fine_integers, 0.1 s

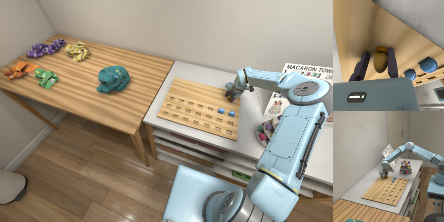R 681 18 25, 0 0 -100, -75 -66 0, 44. Base. Camera 8 209 712, 54 20 -82, 34 -94 0
68107,1819,2460,28585,-12956,21,4376,0,0,0

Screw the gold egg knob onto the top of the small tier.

68096,1827,2461,28593,-12947,30,376,3,-17,0
